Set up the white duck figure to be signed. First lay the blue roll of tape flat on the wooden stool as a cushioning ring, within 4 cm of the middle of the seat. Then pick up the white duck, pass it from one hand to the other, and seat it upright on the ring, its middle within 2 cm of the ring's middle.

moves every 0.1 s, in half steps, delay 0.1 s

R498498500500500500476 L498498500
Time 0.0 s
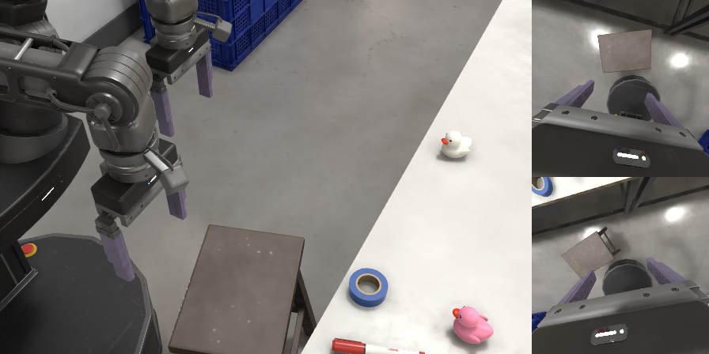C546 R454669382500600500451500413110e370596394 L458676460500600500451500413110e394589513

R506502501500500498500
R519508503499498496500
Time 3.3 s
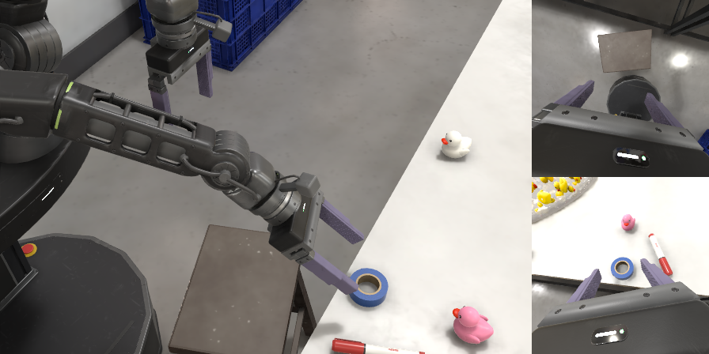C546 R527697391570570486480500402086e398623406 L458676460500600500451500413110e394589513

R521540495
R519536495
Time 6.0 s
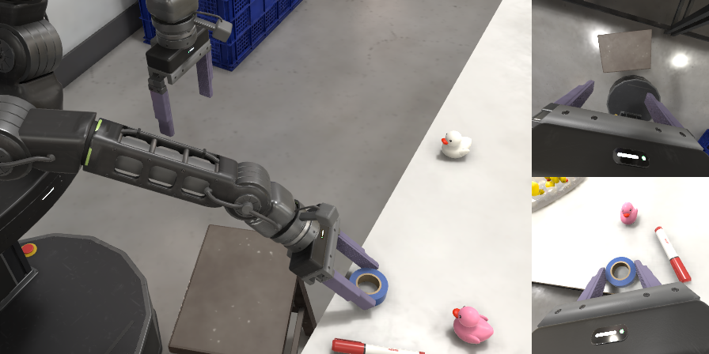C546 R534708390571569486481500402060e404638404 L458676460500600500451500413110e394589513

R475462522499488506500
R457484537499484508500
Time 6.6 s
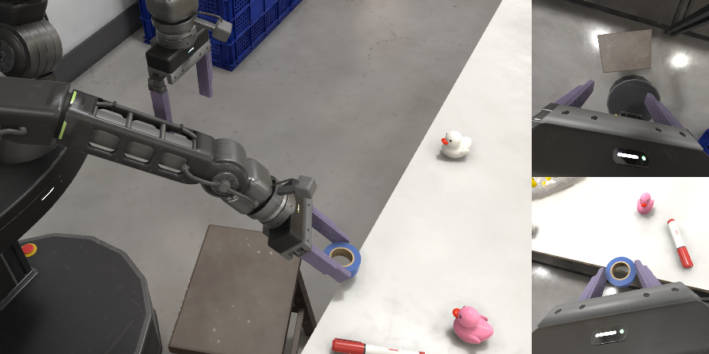C546 R522706402567574495494498400060e398623404 L458676460500600500451500413110e394589513

R438562560503486504500
R440562557502486502500
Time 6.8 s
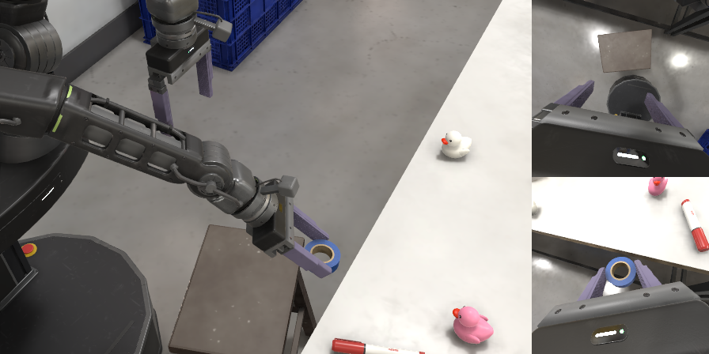C546 R515713409566575499500498400060e396620406 L458676460500600500451500413110e394589513

R440564557502486502500
R441568555502486500500
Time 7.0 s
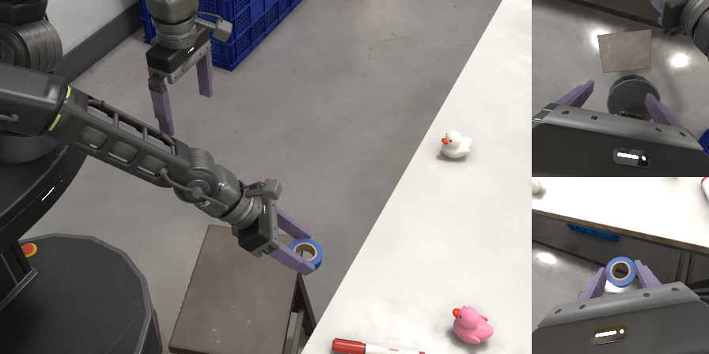C546 R509720415565576503505499400060e395619408 L458676460500600500451500413110e394589513

R443570555502484500500
R445570551502484498500
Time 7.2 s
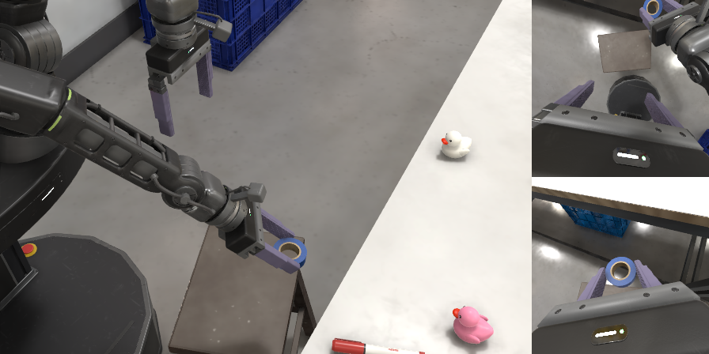C546 R502728421565576507511500401060e395619410 L458676460500600500451500413110e394589513

R447570550501484496500
R449574550501484496500
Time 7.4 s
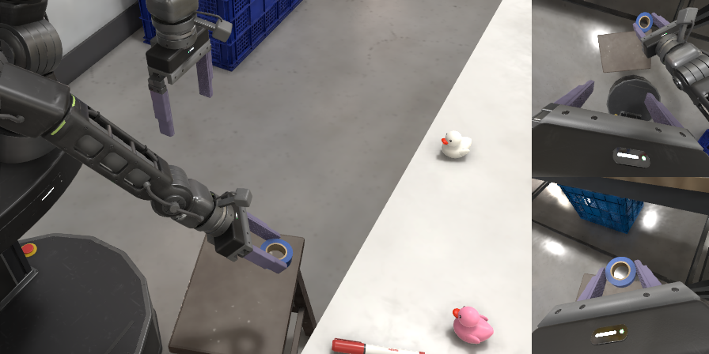C546 R496736427565575511517500401060e396621412 L458676460500600500451500413110e394589513

R450576548503486495500
R452578545503486493500
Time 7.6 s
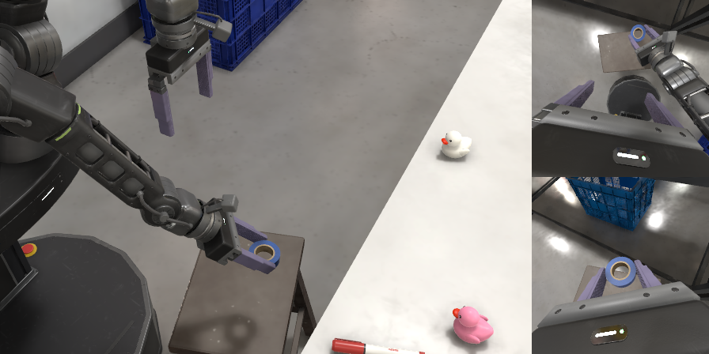C546 R490745433565574515523500403060e398624415 L458676460500600500451500413110e394589513

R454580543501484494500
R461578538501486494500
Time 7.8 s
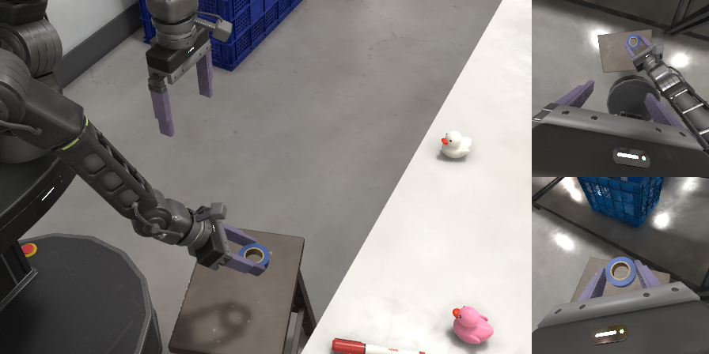C546 R485754438566573520528501404060e400630418 L458676460500600500451500413110e394589513

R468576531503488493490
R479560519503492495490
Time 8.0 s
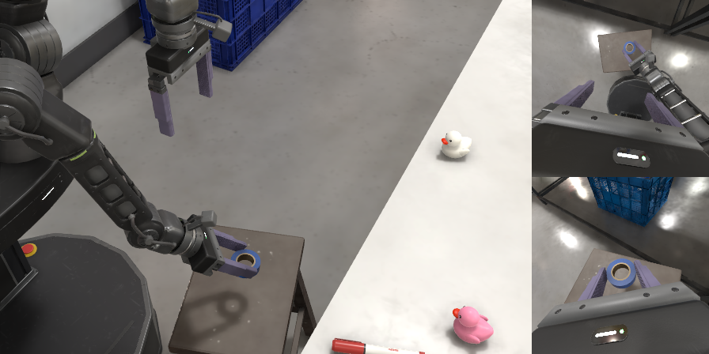C546 R481763442566571524534500406059e402636420 L458676460500600500451500413110e394589513

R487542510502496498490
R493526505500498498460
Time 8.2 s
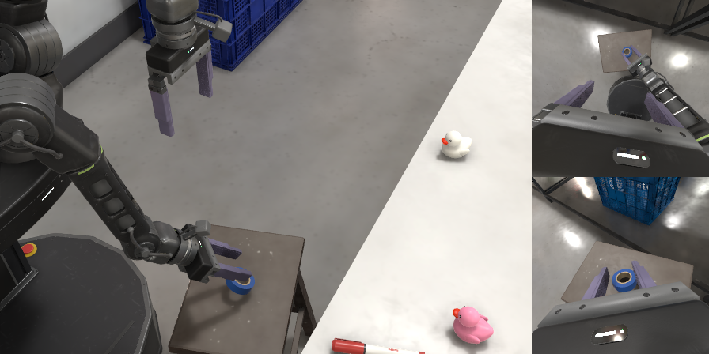C546 R478770445567570527537501407050e404643421 L458676460500600500451500413110e394589513

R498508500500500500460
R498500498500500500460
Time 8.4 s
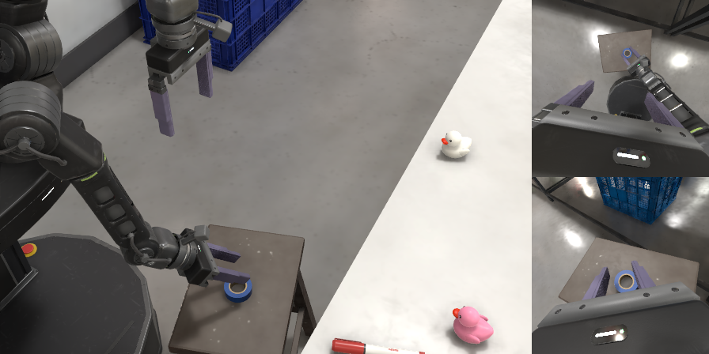C546 R478773445567569527538500407049e405646421 L458676460500600500451500413110e394589513

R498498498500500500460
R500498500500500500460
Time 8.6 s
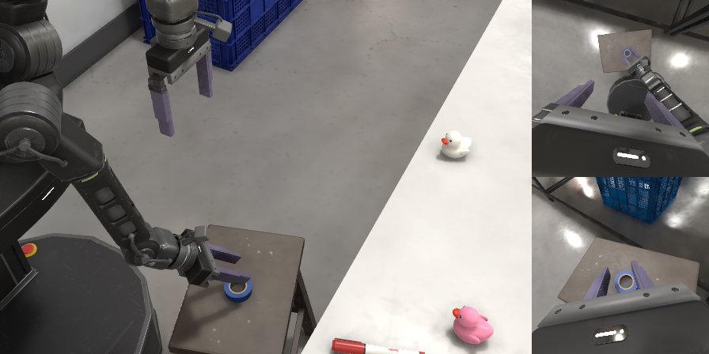C546 R478774445567569527538500407042e405646421 L458676460500600500451500413110e394589513

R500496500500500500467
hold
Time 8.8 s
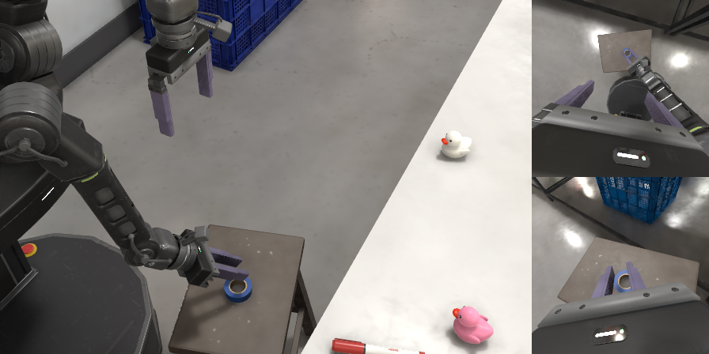C546 R478774445567569527538500407024e405646421 L458676460500600500451500413110e394589513

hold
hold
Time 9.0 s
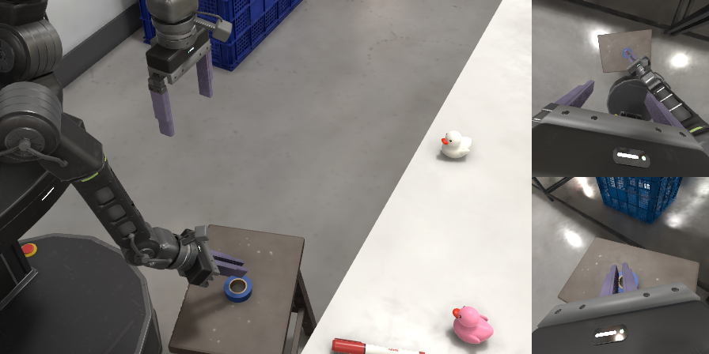C546 R478773445567569527538500407006e405646421 L458676460500600500451500413110e394589513

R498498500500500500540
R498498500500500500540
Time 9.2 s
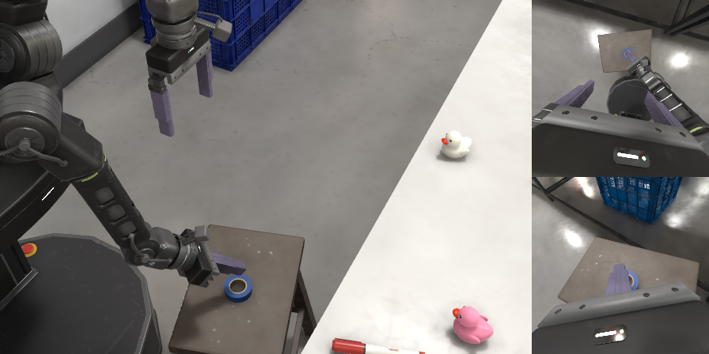C546 R478773445567570527538500407000e405646421 L458676460500600500451500413110e394589513

R498498500500500500540
R500498500500500498540
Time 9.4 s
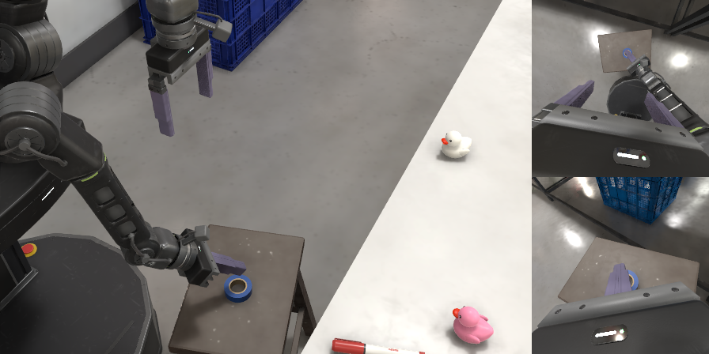C546 R478773445566570527538500407003e405646421 L458676460500600500451500413110e394589513

R500498500500500498540
R498500498500500500540
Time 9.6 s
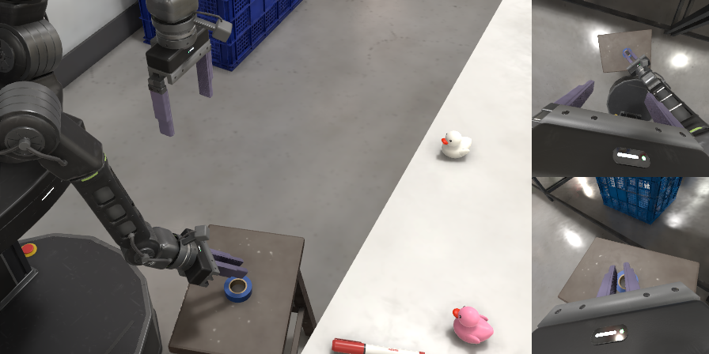C546 R478773445567569527537500407021e405646421 L458676460500600500451500413110e394589513

R498498498500500500540
R498498500500500500540
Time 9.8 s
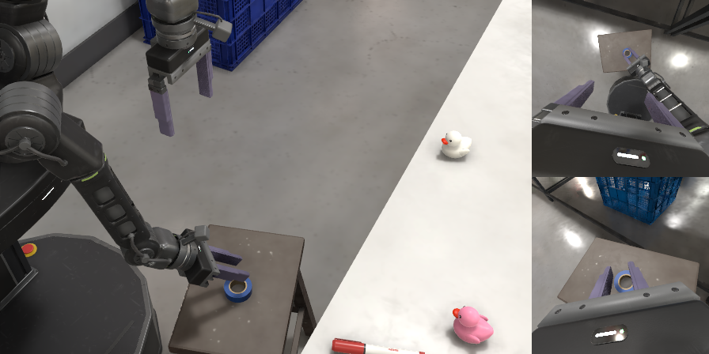C546 R478774445567569527537500407039e405646421 L458676460500600500451500413110e394589513

R498498500500500500538
hold
